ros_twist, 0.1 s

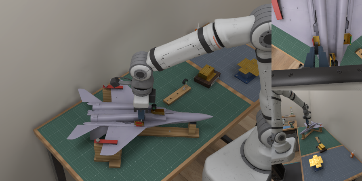R 363 326 153, 0 0 -100, 79 -61 1, 8. Camera -315 817 1131, 57 -40 -72, -57 -82 0

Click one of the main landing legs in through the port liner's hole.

twist: {linear: {x: 0.000, y: 0.000, z: 0.000}, angular: {x: 0.00, y: 0.00, z: 0.00}}
gripper: {position: 0.023}
